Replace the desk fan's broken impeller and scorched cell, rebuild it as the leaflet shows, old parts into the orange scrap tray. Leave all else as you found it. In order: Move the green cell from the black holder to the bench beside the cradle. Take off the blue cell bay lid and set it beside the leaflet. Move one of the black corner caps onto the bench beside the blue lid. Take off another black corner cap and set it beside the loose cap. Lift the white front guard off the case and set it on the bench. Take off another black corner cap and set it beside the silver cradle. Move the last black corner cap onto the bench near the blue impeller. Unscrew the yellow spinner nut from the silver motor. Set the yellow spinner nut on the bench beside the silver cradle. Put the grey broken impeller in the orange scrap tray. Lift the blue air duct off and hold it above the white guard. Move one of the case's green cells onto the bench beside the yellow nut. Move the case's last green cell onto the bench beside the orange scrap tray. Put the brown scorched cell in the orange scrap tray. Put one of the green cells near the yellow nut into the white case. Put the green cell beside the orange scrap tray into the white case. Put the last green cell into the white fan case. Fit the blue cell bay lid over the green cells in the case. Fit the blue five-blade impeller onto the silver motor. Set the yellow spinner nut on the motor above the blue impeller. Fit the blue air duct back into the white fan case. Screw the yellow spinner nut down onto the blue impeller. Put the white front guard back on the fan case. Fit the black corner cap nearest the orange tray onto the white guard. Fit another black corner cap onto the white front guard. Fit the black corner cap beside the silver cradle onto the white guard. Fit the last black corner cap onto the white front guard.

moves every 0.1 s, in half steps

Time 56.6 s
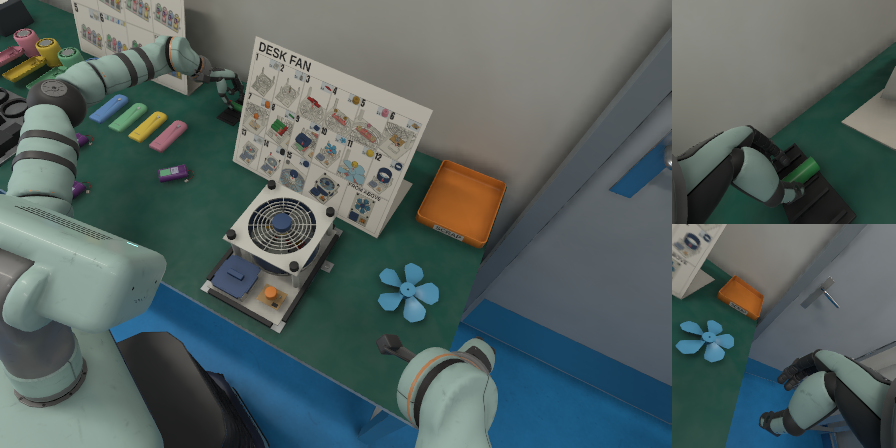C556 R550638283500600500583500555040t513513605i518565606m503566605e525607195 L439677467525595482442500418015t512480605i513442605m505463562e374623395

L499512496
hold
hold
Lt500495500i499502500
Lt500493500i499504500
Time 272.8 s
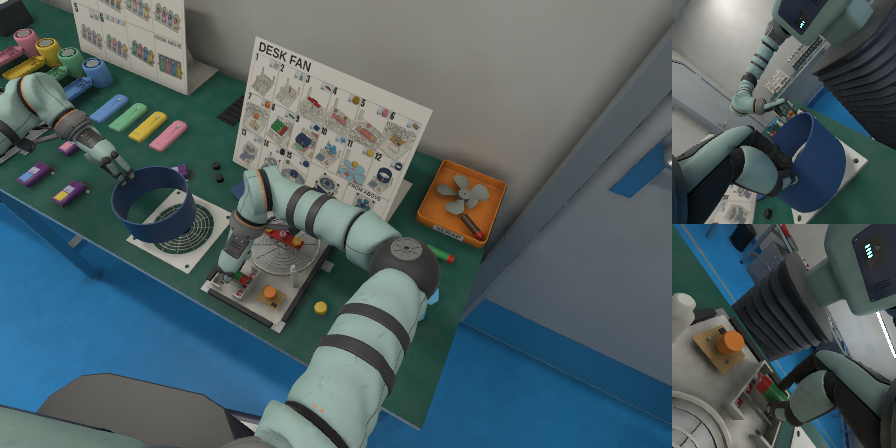C556 R458671334481598510450499413006t512527605i513552605m506538553e530610304 L398655378526596487415529544000t513467604i518459605m503457605e342620329

R502508498
R501506496500500502500
R503504496
R505502497
R503500494500500498500 Lt506463476
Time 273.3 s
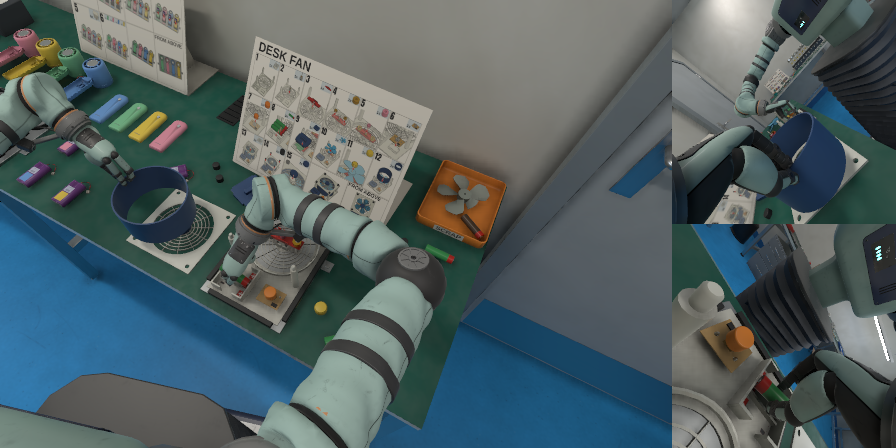C556 R459674334475596513450499413006t512527605i513552605m506538553e531612303 L398655378526596487415529544000t513467604i518459605m503457605e342620329

R501498496498500498500
R500498498498500498500
R500502498497500493500
R500504498495500489500
R498504500492500483500
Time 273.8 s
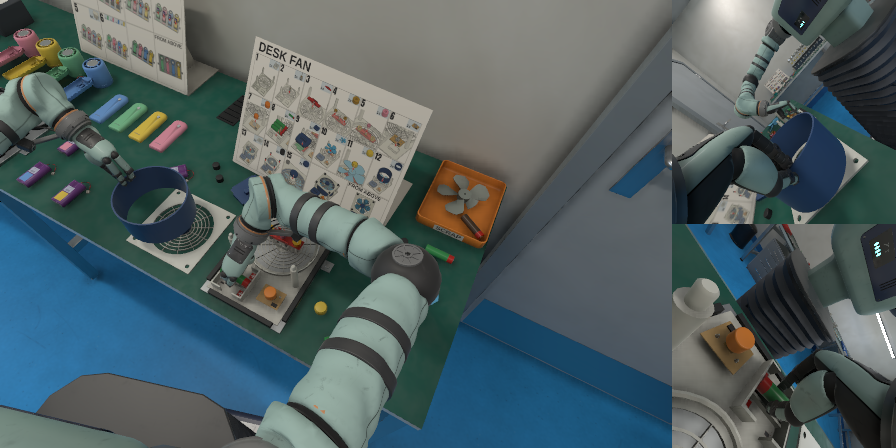C556 R459675334480597511450499413006t512527604i513552605m506538553e529611305 L398655378525596487415529544000t513467604i518459605m503457605e342620329

R496504499487500476500
R496504499489500476500
R496502499492500483500
R498502500495500489500
Rt502513496i502488496
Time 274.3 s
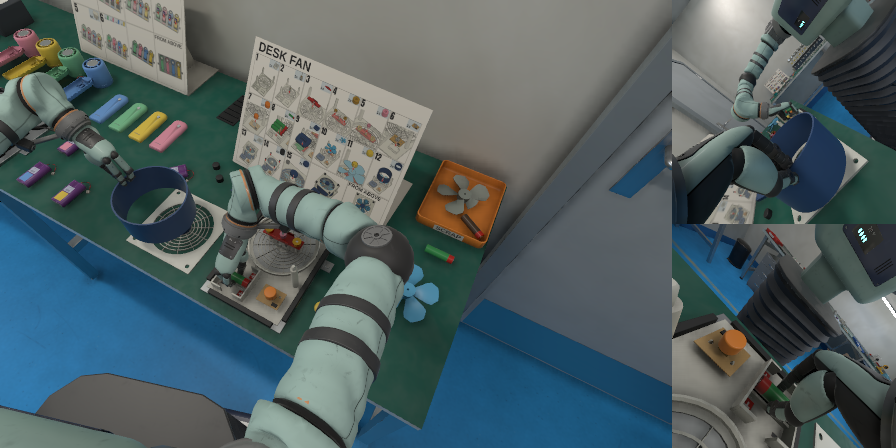C556 R459676334497600501450500413006t512527605i513552605m506538552e520608310 L398655378526596487415529544000t513467604i518459605m503457605e342620329

Rt501504499i501496499
Rt500499500i500501500
Rt500499500i500502500
Rt500499500
Rt500499499i500503500
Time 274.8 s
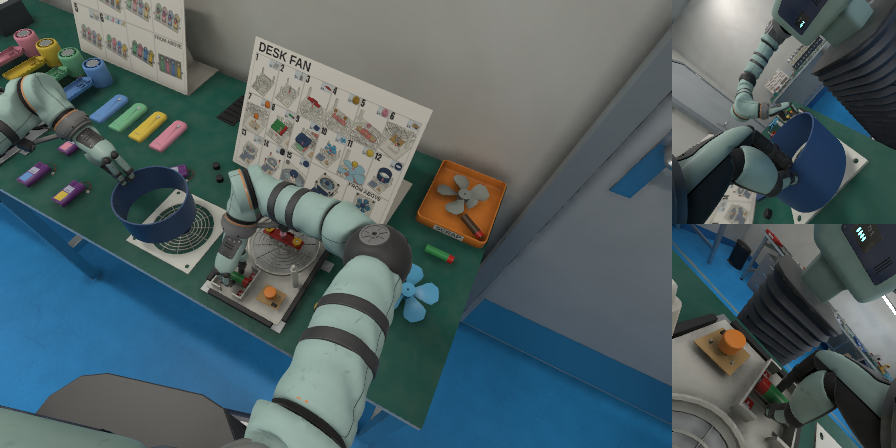C556 R459676334497600501450500413009t512524605i514552605m506538552e520608310 L398655378526596487415529544000t513467604i518459605m503457605e342620329

Rt500495499i499507500m500499501
Ri499508500m500499505
Ri499509501m500498506
Rt500499500i499503500m500499506
Ri500499500m499500505
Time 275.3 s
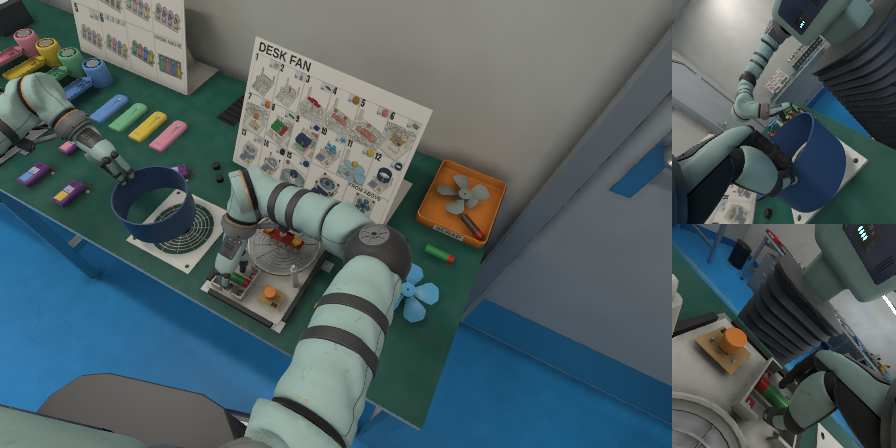C556 R458677334497600502450500413017t512519604i513561605m506536558e520609310 L398655378526596487415529544000t513467604i518459605m503457605e342620329

hold
Rm500500502
Rt501501500m500500502
hold
R503494496
R501472496
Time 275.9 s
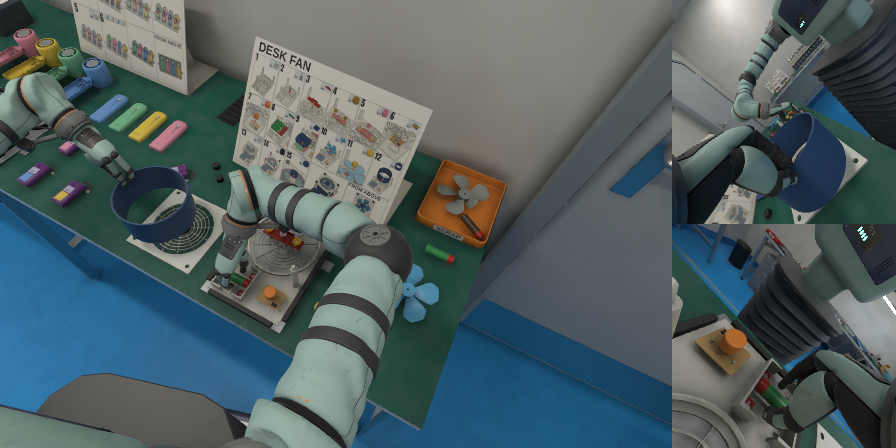C556 R459676334497600502450500413016t513520604i513559605m505536562e520609310 L398655378526596487415529544000t513467604i518459605m503457605e342620329

R502448498500498500500
R514446500500490500500
R528454502500478500500
R553456508498454500500
R577454513498434498500
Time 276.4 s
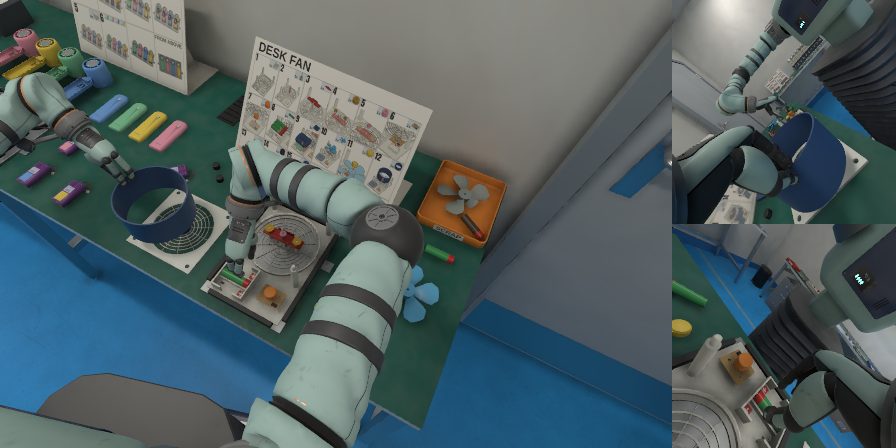C556 R467663336497600501474500403016t513520604i513559605m505536562e521598310 L398655378526596487415529544000t513467604i518459605m503457605e342620329

R589450515500426498500
R593452513500422498500
R597468514500418498500
R601486516501414496500
R603504517501412496500
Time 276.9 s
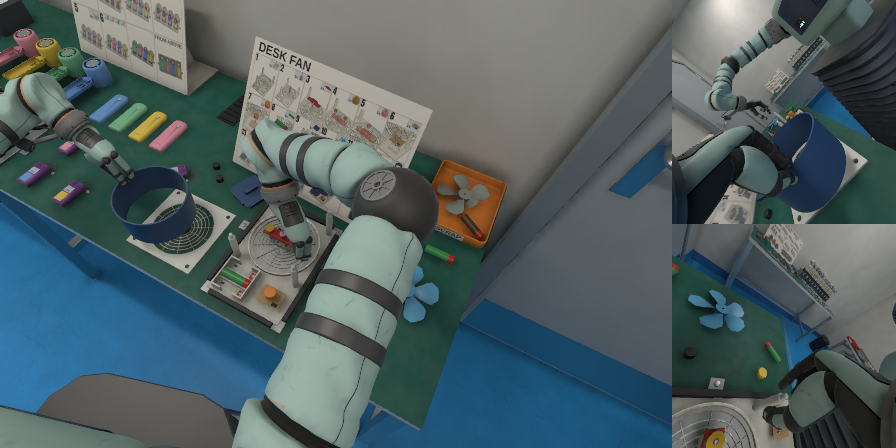C556 R491655340497600500541501409016t513520604i513559605m505536562e521580309 L398655378526596487415529544000t513467604i518459605m503457605e342620329

R605518517501410496500
R607522517502410498500
R607522517502410498500
R607524517502410498500
R605524517502410498500
